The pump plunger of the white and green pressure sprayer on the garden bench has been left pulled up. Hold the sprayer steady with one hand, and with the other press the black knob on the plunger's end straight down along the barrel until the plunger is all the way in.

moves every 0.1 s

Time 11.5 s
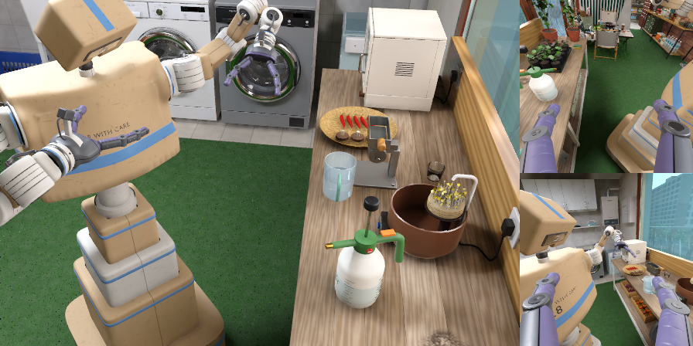C537 R422624464537507593592513463126t500426646i500574647e338637426 L492658566478550416403487518126t500575646i500426647e471659647

R498499500 L498498500
Lt500502499i500498499
Lt500510494i500490495
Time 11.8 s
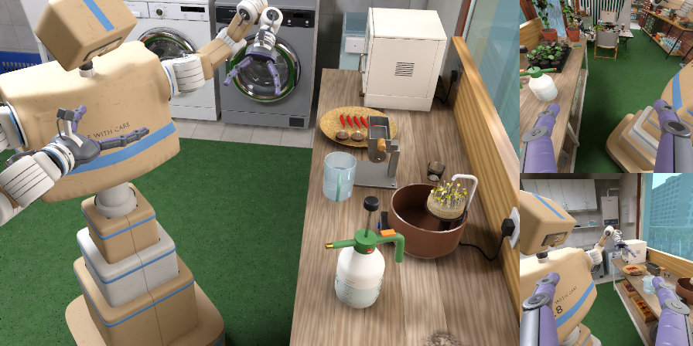C537 R422624464537507593592513463126t500426646i500574647e338637426 L492658566478550416403487518126t500576645i500425646e471659647

Lt500519488i500480489
L499499501t500522484i500476485
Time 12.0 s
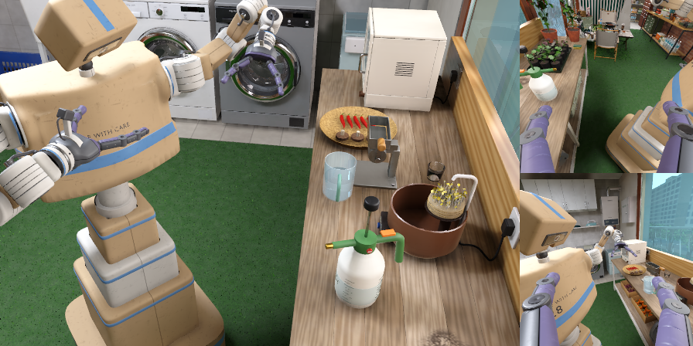C537 R422624464537507593592513463126t500426646i500574647e338637426 L492658566478550416403487518126t500589637i500412640e471659647

Lt500518486i500481487
Lt500509491
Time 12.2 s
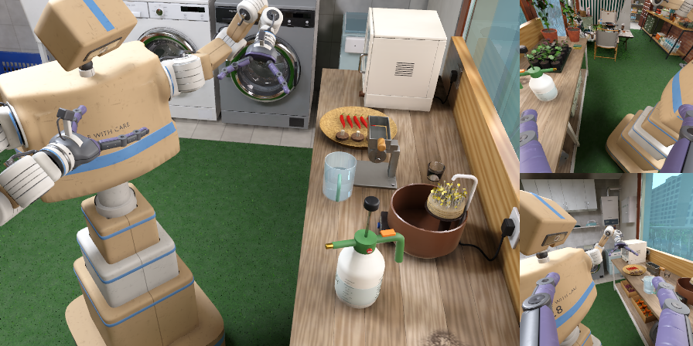C537 R422624464537507593592513463126t500426646i500574647e338637426 L492658566478550416403487518126t500601628i500400631e471659647

Lt500503497i500496496
Lt500500499
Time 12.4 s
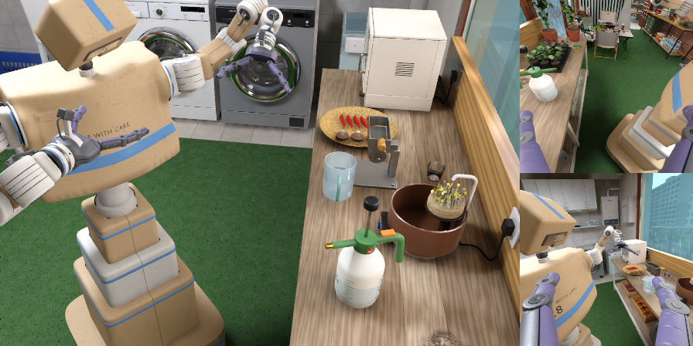C537 R422624464537507593592513463126t500426646i500574647e338637426 L492658566478550416403487518126t500602626i500398630e471659647

Rt500501500i500499500 Lt500499501i500501500
R500499501499501501500t500505500i500495500 L500501497500501497500t500488510i500513508
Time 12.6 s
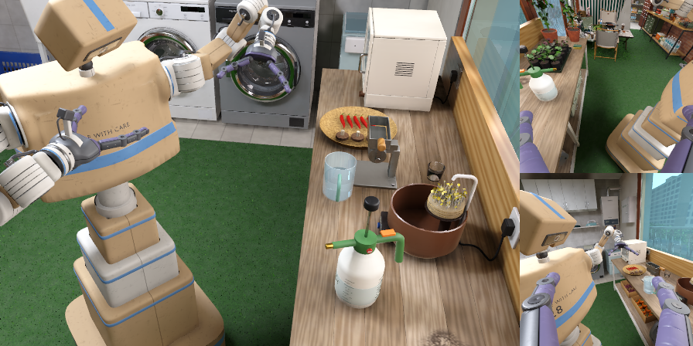C537 R422625464537507593592513463126t500426646i500573647e338637426 L492658566478550416403488518126t500601627i500399630e471659647

R503501502499503502500 L503505493501503493500e499493501
R508503502498507504500t500504500i500496500 L507511487502507488500t500493505i500511507e500485501
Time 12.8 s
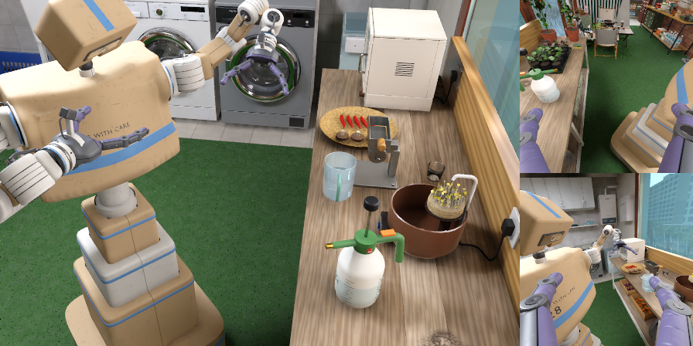C537 R423625465539509592591514460122t500430646i500569647e338635427 L494660564478552417403493521126t500591635i500409636e471658647

R513505502496510506500t500504500i500496500 L512518480503510482500t500495504i500502501e507483498
R517507502495513507500i500496500 L516524473503513476500t500498502i500505503
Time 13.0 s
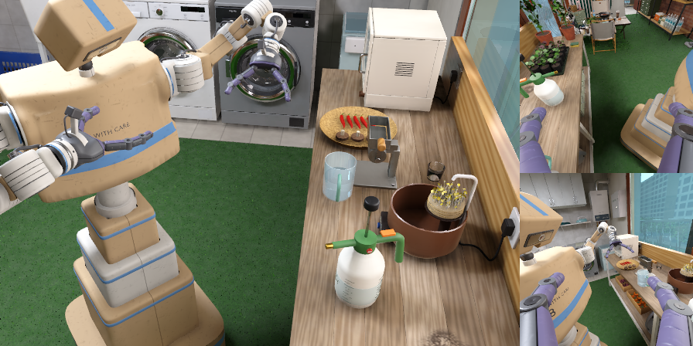C537 R427627465545514588587517453117t500433646i500566647e337631428 L496664560479557420405506530126t500589637i500411637e472654647

R521509502494515508500t500503500i500496500 L521529469504514472500t500491505i500515507
R522511502493516509500t500503500i500496500 L522531467504515470500t500496502i500508504
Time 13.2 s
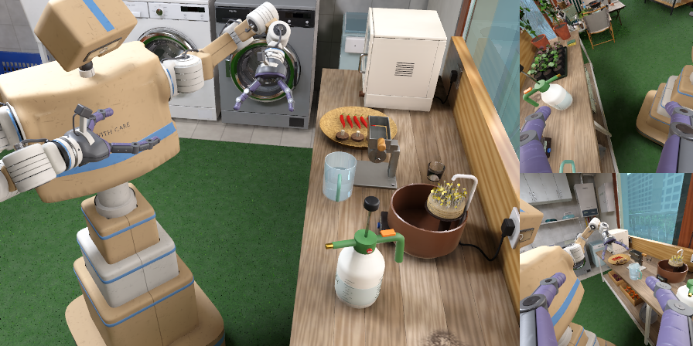C537 R432629465553520582580520443112t500435646i500564647e335626430 L501671553482563424411523540126t500585639i500419641e477652645

R522511503493516509500i500496500 L523532466504516469500t500501500i500497499
R521511503492516509500t500503500i500497500 L522531466504516469500
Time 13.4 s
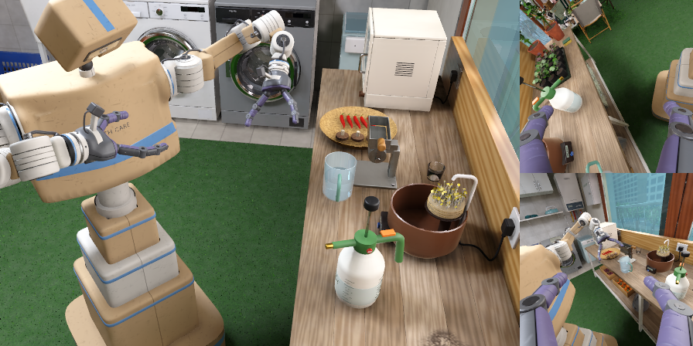C537 R437632466561527575572522434108t500437646i500561647e335620432 L506678546487568428424540551126t500586639i500417641e483650641

R520511502492516508500t500503500i500497500 L522531467504516470500t500502499
R520511503492517508500t500503500i500497500 L522532466504516469500
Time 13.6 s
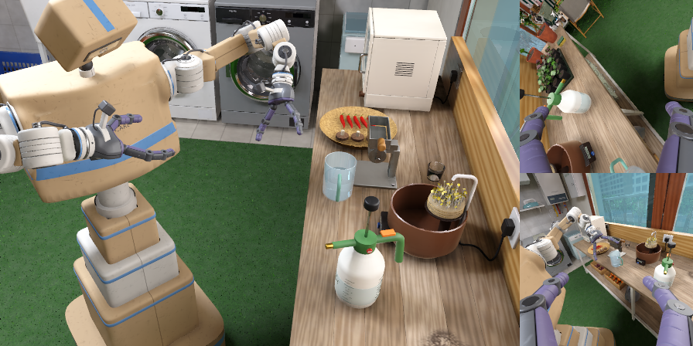C537 R442635466567535566562522425104t500439646i500560647e335614436 L511685539493572431440553560126t500587638i500414639e489649636

R519511503492516508500t500503500i500496500 L522531466505515470500
R519512503491516508500t500503500 L521531466505515469500
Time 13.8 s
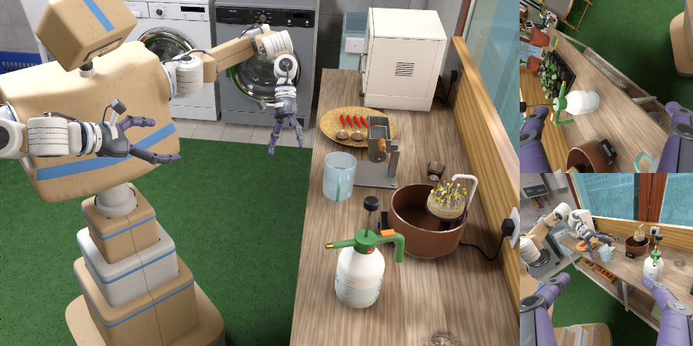C537 R446638466571543556552521417100t500441647i500557647e336609439 L516692532501575434460561568126t500587638i500413639e496649630

R518512503491516507500t500503500i500496500 L520530467505515470500
R518512503491516507500t500501500i500496500 L520530467505515469500
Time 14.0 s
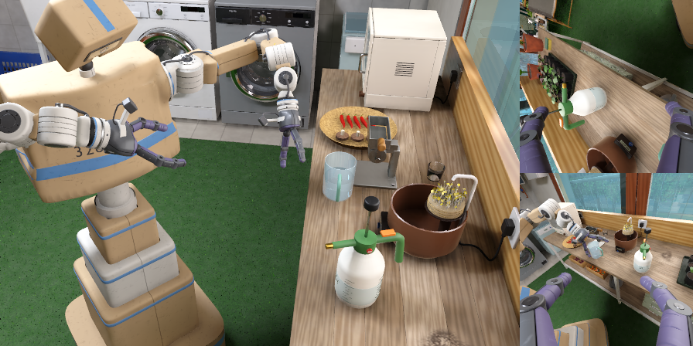C537 R451641466575550544541518411096t500443646i500555647e338604444 L521699525509576435481565574126t500587638i500413639e501650625

R517512504491516506500t500497500i500496500e516482521 L520529466506515469500
R517513503491516506500i500496500e518485521 L519529467507515469500
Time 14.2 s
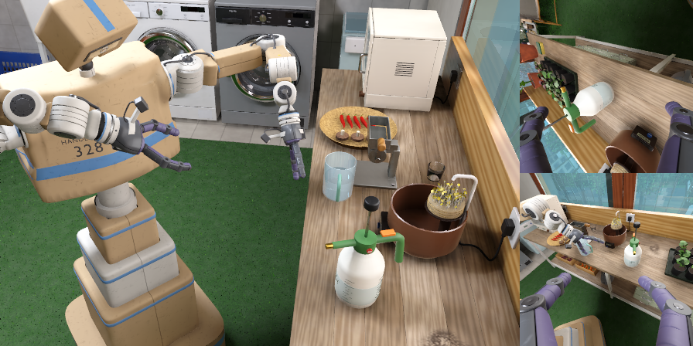C537 R455644466577555532530514406096t500441647i500553647e341600448 L525705518518575437503564577126t500587638i500413639e506652618

R516513504491517506500i500496500e521485524 L518528467507515469500
R515513504491516505500i500496500e523485527 L518528467507514469500
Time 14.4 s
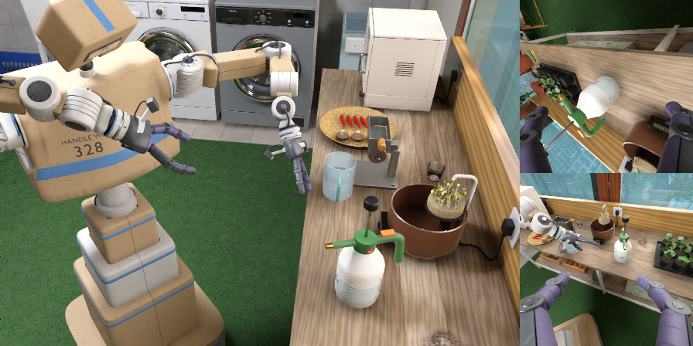C537 R459647466577561519518509402095t500440647i500551647e345597453 L529712511528573438525557578126t500587638i500413639e509655610

R513512504491514503500i500496500e522489524 L517527467508513470500
R510509502493511502500i500496500e519495517 L515526467510512469500
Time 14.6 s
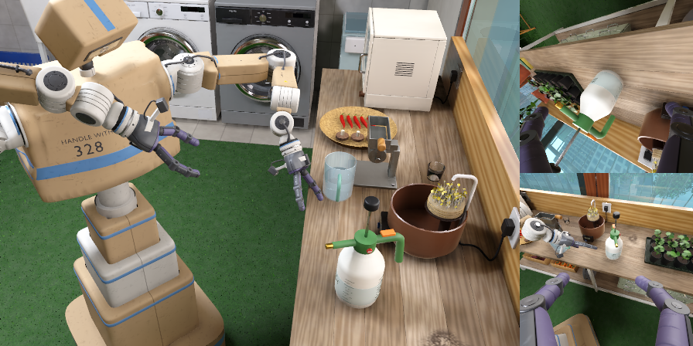C537 R462650467577563508509503400093t500439647i500548647e350595458 L533718504537570439543545578126t500587638i500413639e512659603

R507506501495508502500i500496500e515499511 L514525466511512469500e508521461
R503503501497505501500i500496500e511501506 L513523467511511470500e505520463
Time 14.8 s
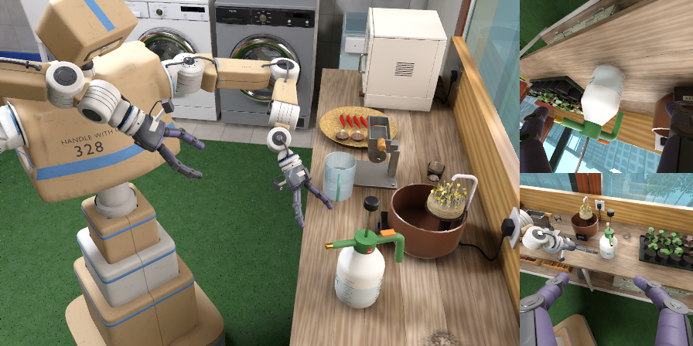C537 R463651467577564503503500400090t500439647i500546647e353594460 L537723497546566441558528577126t500587638i500413639e514664595

Ri500496500 L512520470510509473500
Ri500496500 L508515478509506478500
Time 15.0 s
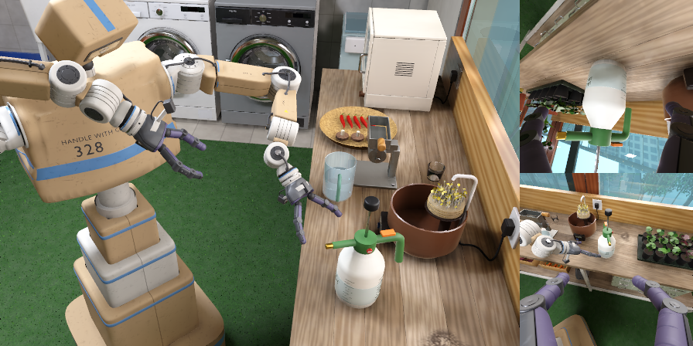C537 R463652467577564501502500400088t500439647i500544647e353594461 L539728491554561443566511574126t500587638i500413639e514668588

Ri500495500 L505509485507504484500
Ri500495500 L503504491504502491500
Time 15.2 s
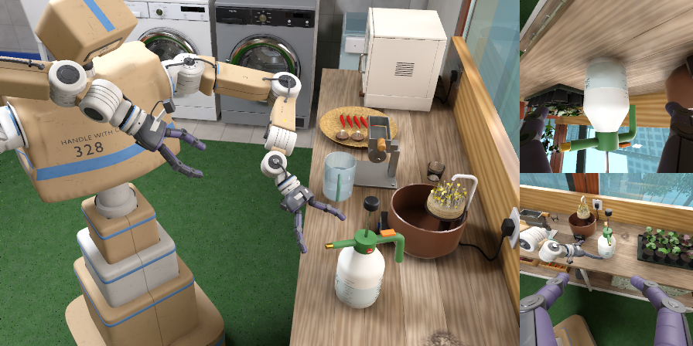C537 R463651467577564501502500400086t500439646i500542647e353594461 L540729489558559444568503573126t500587638i500413639e514670584

Ri500495500 L501500496501501496500
Ri500495500
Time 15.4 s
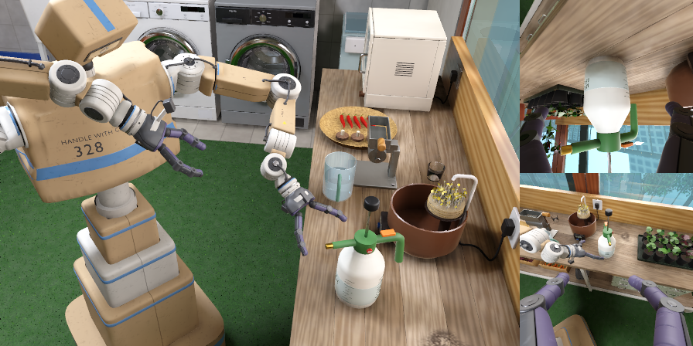C537 R463651467577564501502500400083t500439646i500538647e353594461 L541730488559558444569500572126t500587638i500413639e514671583

Ri500495500
Ri500495500
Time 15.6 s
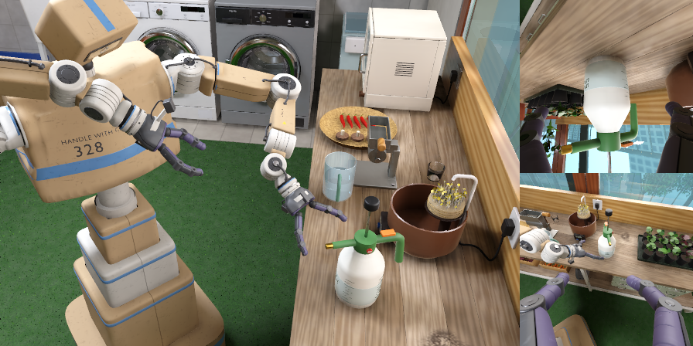C537 R463651467577564502502500400081t500439646i500536647e353594461 L541730488559558444569500573126t500587638i500413639e514671583

Ri500495500
Ri500495500
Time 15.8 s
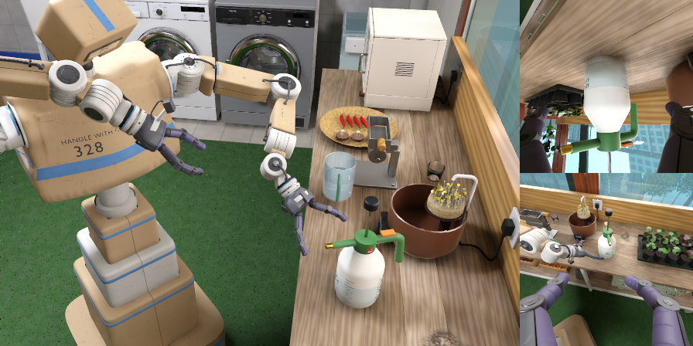C537 R463651467577564502502500400077t500439646i500533647e353594461 L541730488559558444569500573126t500587638i500413639e514671583

R497498501i500494500 L498496500
Ri500494500
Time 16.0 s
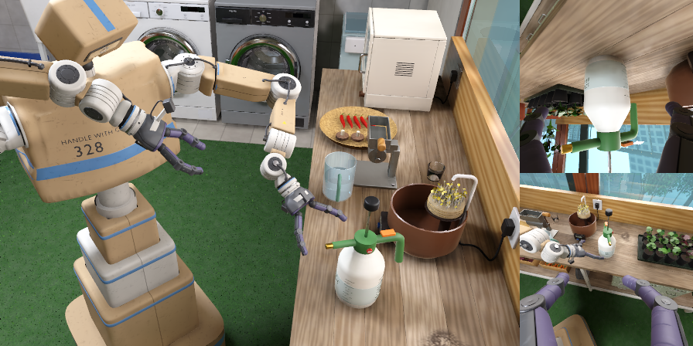C537 R463651467577564502502500400074t500439646i500529647e353594461 L541729488559558444569500573126t500587638i500413639e514671583

Ri500494500
R498498500i500494500
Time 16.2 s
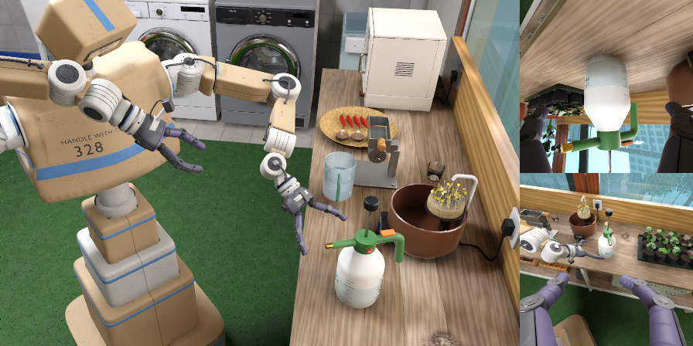C537 R463651467577564502502500400070t500439646i500526647e353594461 L541729488559558444569500573126t500587638i500413639e514671583

Ri500494500
Ri500494500
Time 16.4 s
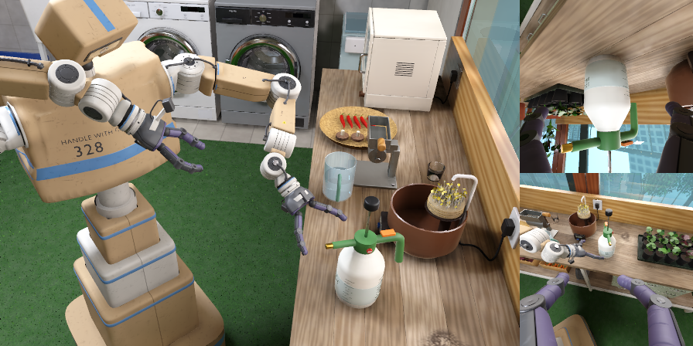C537 R463651467577564502502500400067t500439646i500522647e353594461 L541729488559558444569500573126t500587638i500413639e514671583

Ri500494500
Ri500494500
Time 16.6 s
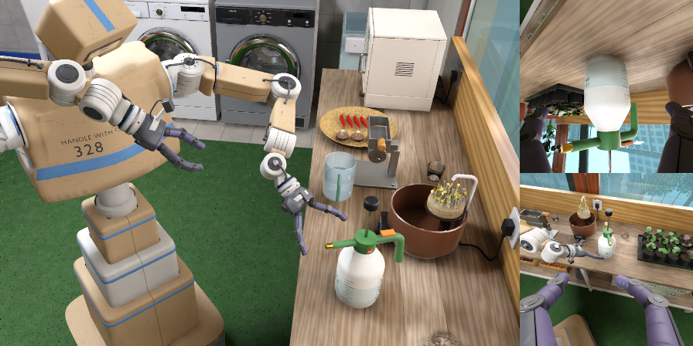C537 R463651467577564502502500400063t500439646i500519647e353594461 L541729488559558444569500573126t500587638i500413639e514671583

Ri500494500
Ri500494500
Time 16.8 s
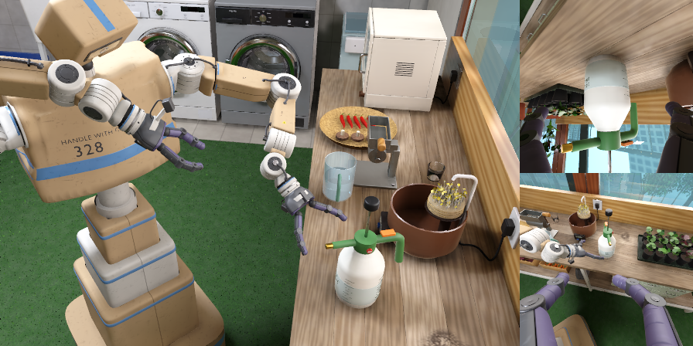C537 R463651467577564502502500400060t500439646i500515647e353594461 L541729488559558444569500573126t500587638i500413639e514671583

Ri500494500
Rt500514500i500492497
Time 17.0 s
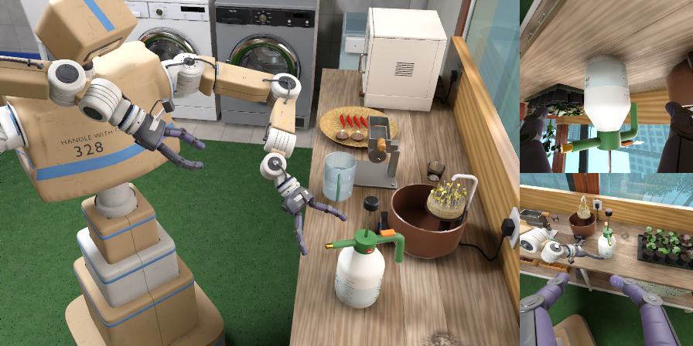C537 R463651467577564502502500400056t500440646i500512647e353594461 L541729488559558444569500573126t500587638i500413639e514671583

Rt500526499i500479490
Rt500511499i500499500
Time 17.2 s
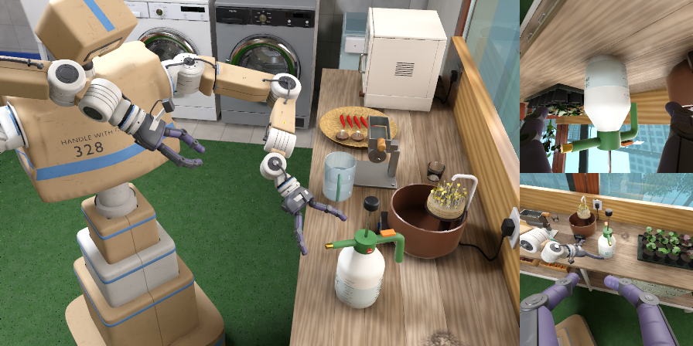C537 R463651467577564502502500400035t500453647i500505644e353594461 L541729488559558444569500573126t500587638i500413639e514671583

Rt500504499
Rt500505500
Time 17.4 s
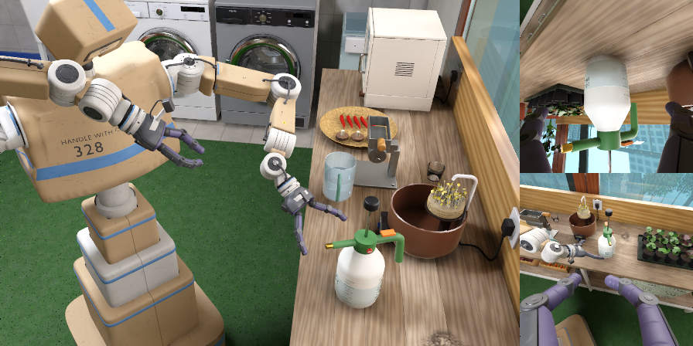C537 R463651467577564502502500400034t500457646i500507646e353594461 L541729488559558444569500573126t500587638i500413639e514671583

Rt500505500
Rt500505500
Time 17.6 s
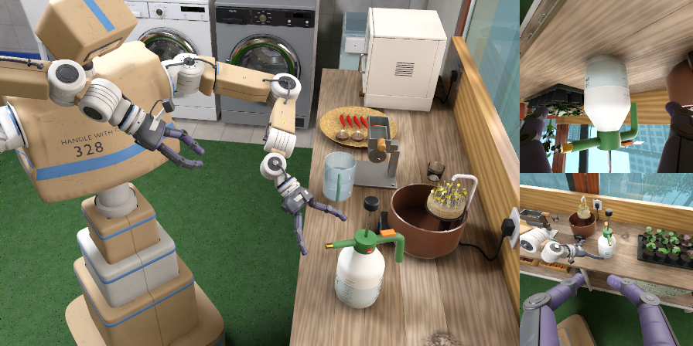C537 R463651467577564502502500400031t500462646i500509646e353594461 L541729488559558444569500573126t500587638i500413639e514671583

Rt500505500
Rt500505500
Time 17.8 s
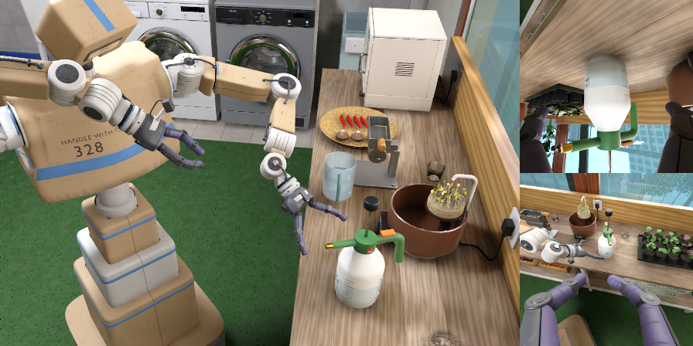C537 R463651467577564502502500400028t500465646i500509646e353594461 L541729488559558444569500573126t500587638i500413639e514671583

Rt500505500
Rt500505500
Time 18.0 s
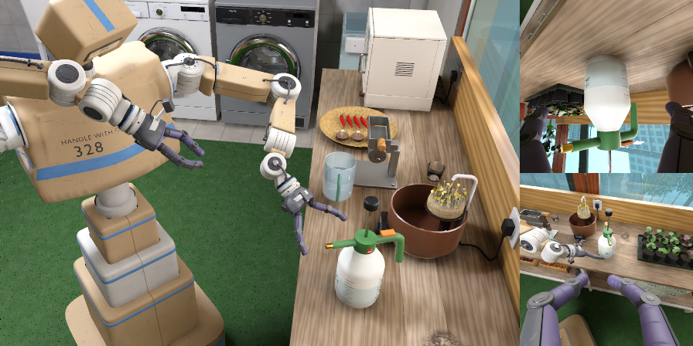C537 R463651467577564502502500400025t500467646i500509646e353594461 L541729488559558444569500573126t500587638i500413639e514671583

Rt500505500
Rt500505500
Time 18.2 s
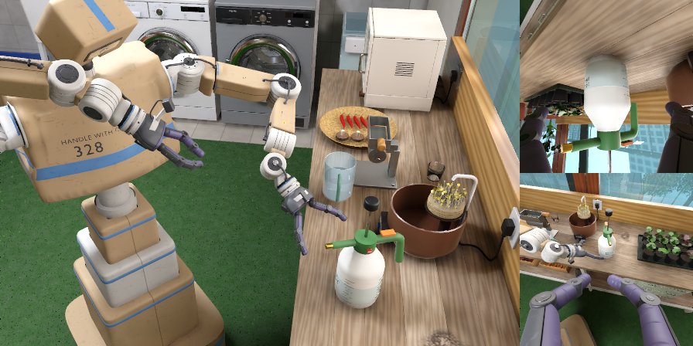C537 R463651467577564502502500400022t500471646i500509646e353594461 L541729488559558444569500573126t500587638i500413639e514671583

Rt500505500
Rt500505500
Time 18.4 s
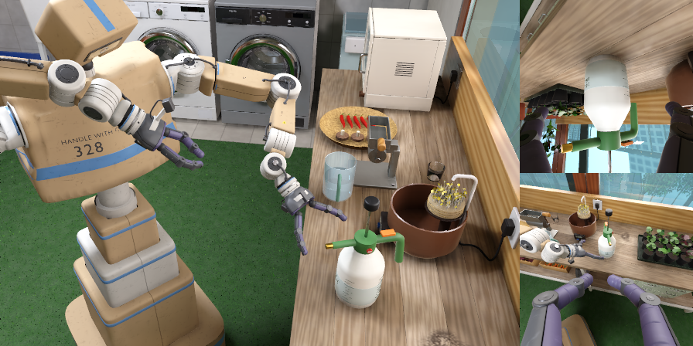C537 R463651467577564502502500400019t500474646i500509646e353594461 L541729488559558444569500573126t500587638i500413639e514671583

Rt500505500
Rt500505500
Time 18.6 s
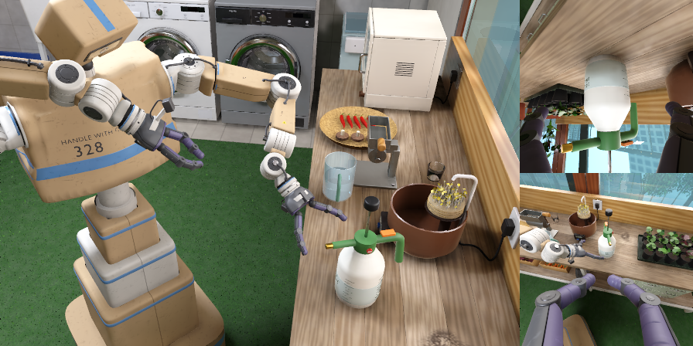C537 R463651467577564502502500400016t500477646i500509646e353594461 L541729488559558444569500573126t500587638i500413639e514671583

Rt500505500
Rt500505500
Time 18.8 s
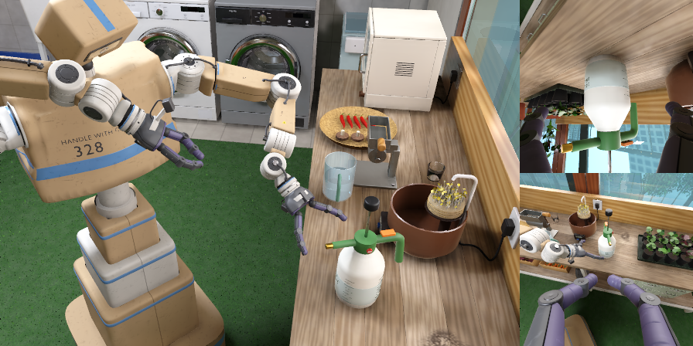C537 R463651467577564502502500400012t500480646i500509646e353594461 L541729488559558444569500573126t500587638i500413639e514671583

Rt500505500
Rt500505500
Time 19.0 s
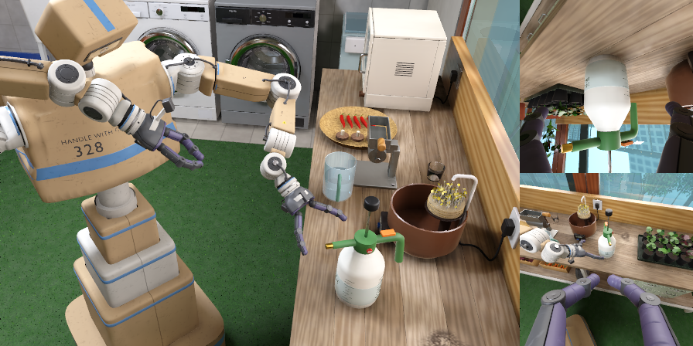C537 R463651467577564502502500400009t500483646i500509646e353594461 L541729488559558444569500573126t500587638i500413639e514671583

Rt500505500
Rt500505500 L502500498
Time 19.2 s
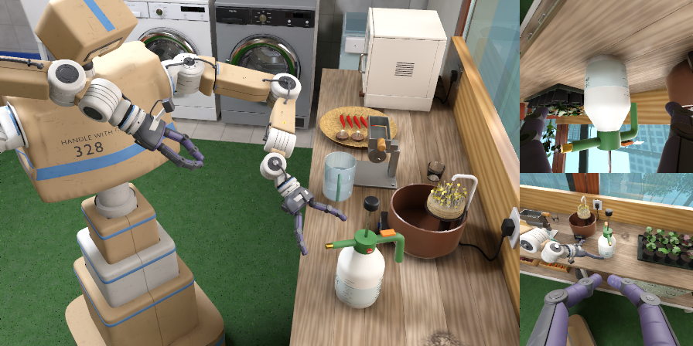C537 R463651467577564502502500400006t500487646i500509646e353594461 L541729488559558444569500573126t500587638i500413639e514671583

Rt500505498i500492497 L506502494t500494504i500507504
Rt500515493i500478488 L511505489
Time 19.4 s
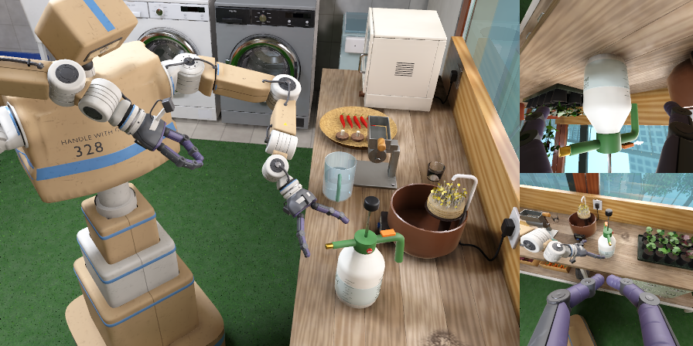C537 R463651467577564502502500400000t500490645i500505645e353594461 L543730486559558444569500573126t500584640i500416641e514671582

Rt500501501i500502501 L516507485t500495504
L519510481t500496502i500505503
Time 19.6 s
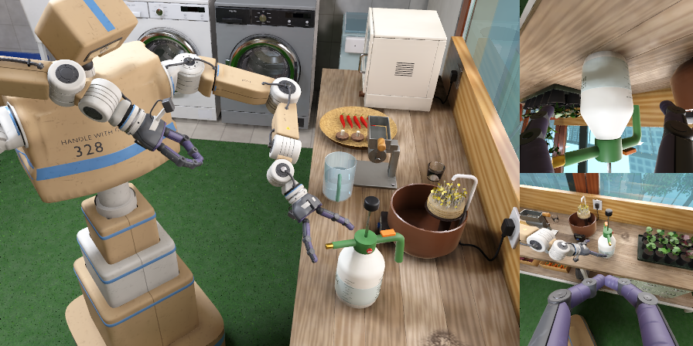C537 R463651467577564502502500400000t500491645i500506645e353594461 L547732482559558444569500573126t500581643i500420643e514672579

L521511480t500496502i500504503
L521511480t500498501i500504502
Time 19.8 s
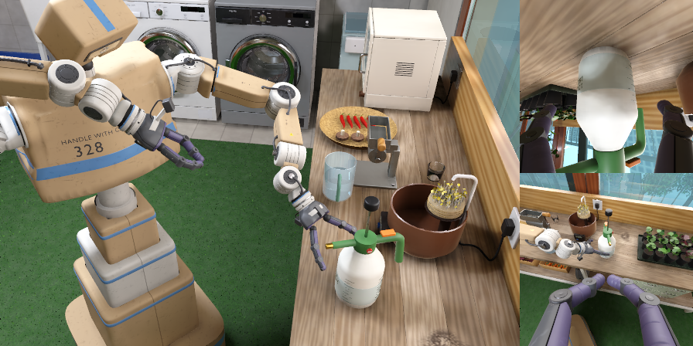C537 R463651467577564502502500400003t500490646i500509647e353594461 L551735478559558444569500573126t500579644i500422645e513674574

L522511480t500488504i500520506
L521510480t500499500i500506502
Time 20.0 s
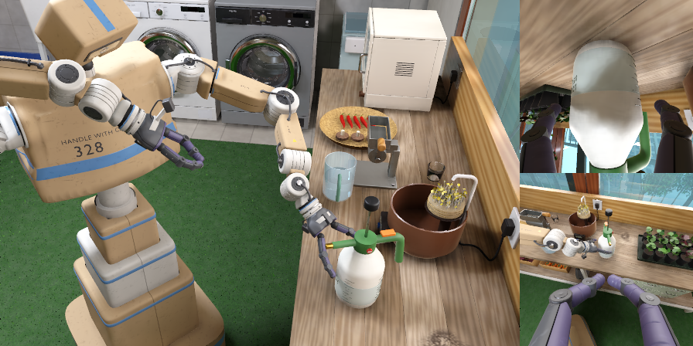C537 R463651467577564502502500400003t500490646i500509647e353594461 L556738474559558444569500573125t500573646i500432648e512676569

L519509482t500501500i500496499
L514506486
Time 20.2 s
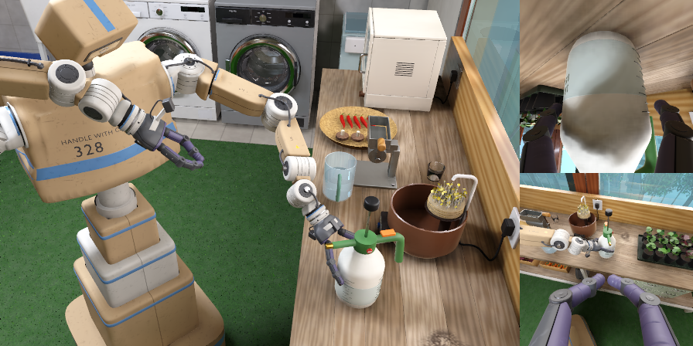C537 R463651467577564502502500400003t500490646i500509647e353594461 L560740470559558444569500572126t500576645i500427647e510677564

L509504491499500499500
L504501496
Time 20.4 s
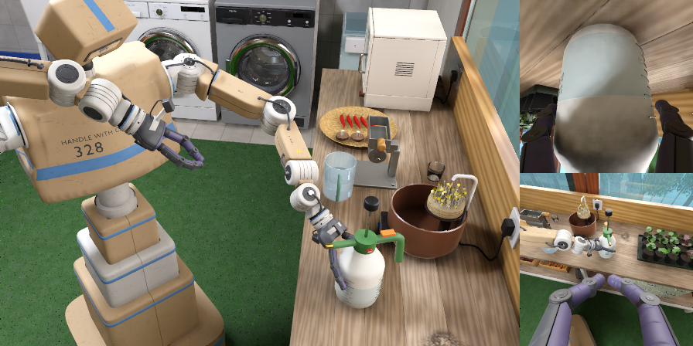C537 R463651467577564502502500400003t500490646i500509647e353594461 L562741468559557444569500572126t500577645i500424646e509678561

L501499499
hold
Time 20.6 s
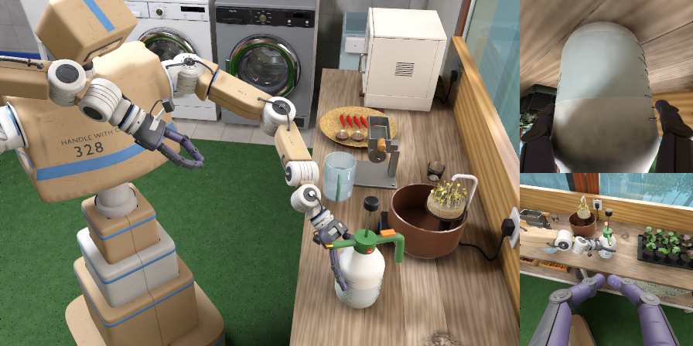C537 R463651467577564502502500400003t500490646i500509647e353594461 L562741468560557443569500572126t500577645i500424646e509678560

Lt500495501i500506501
Lt500492501
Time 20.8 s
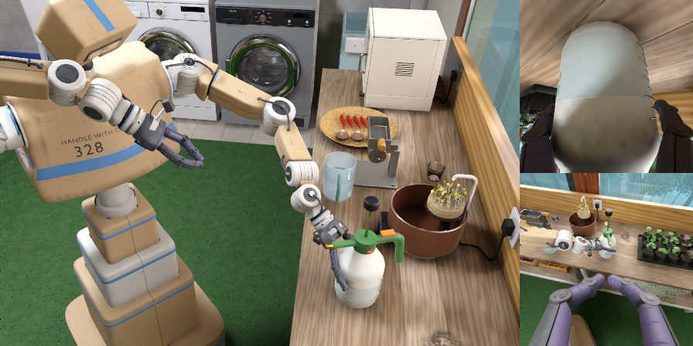C537 R463651467577564502502500400003t500490646i500509647e353594461 L562741468560557443569500572126t500574646i500427646e509678560

Li500504501
Lt500496500i500505500
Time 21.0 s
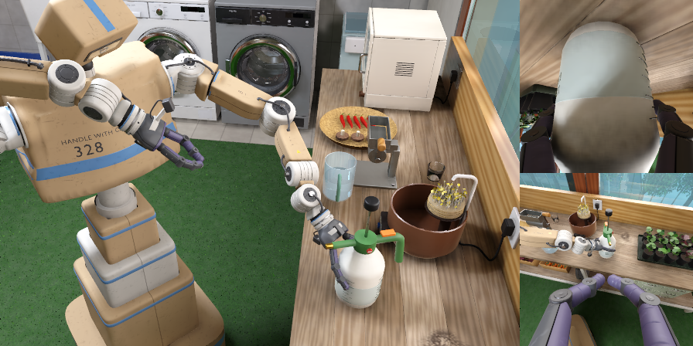C537 R463651467577564502502500400003t500490646i500509647e353594461 L562741468560557443569500572123t500569646i500429647e509678560

Lt500497500i500505500
Lt500497500
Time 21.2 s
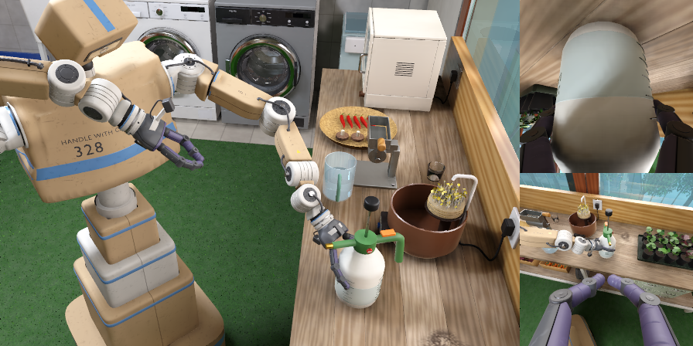C537 R463651467577564502502500400003t500490646i500509647e353594461 L562741468560557443569500572118t500567646i500433647e509678560

Lt500497500i500499500
Lt500497500
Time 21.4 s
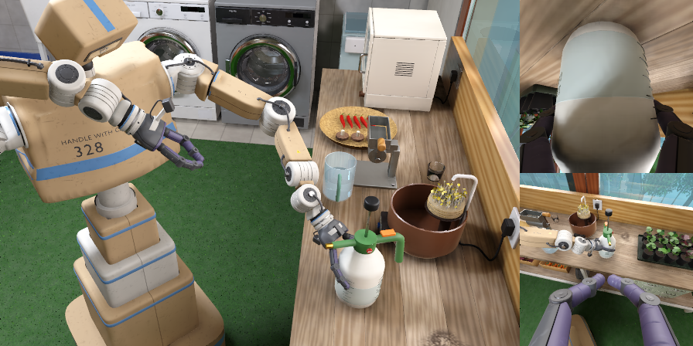C537 R463651467577564502502500400003t500490646i500509647e353594461 L562741468560557443569500573117t500565646i500432647e509678560

Lt500497500
Lt500497500
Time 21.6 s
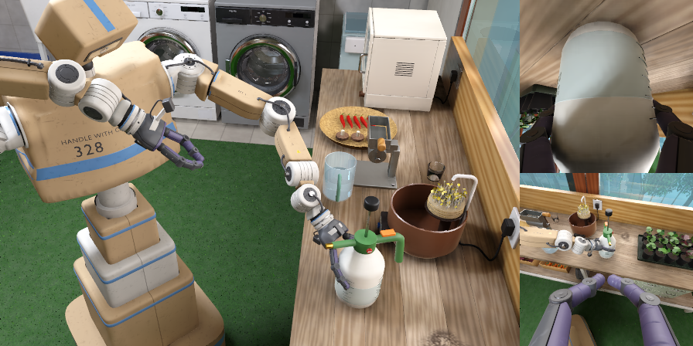C537 R463651467577564502502500400003t500490646i500509647e353594461 L563741468560557443569500573116t500563646i500431647e509678560

Lt500497501i500509502
Lt500482503i500532504
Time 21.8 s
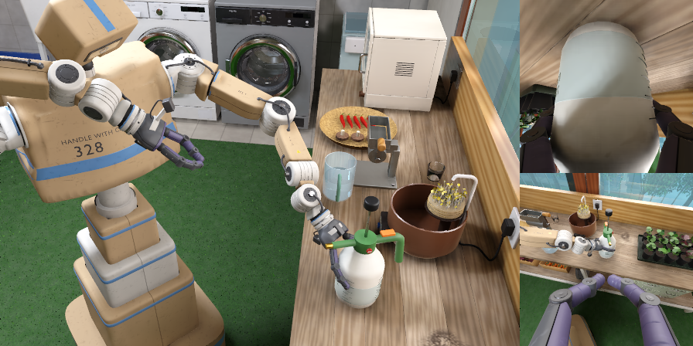C537 R463651467577564502502500400003t500490646i500509647e353594461 L562741468560557443569500572113t500563646i500433647e509678560

Lt500467501i500554499
Lt500461499i500560496
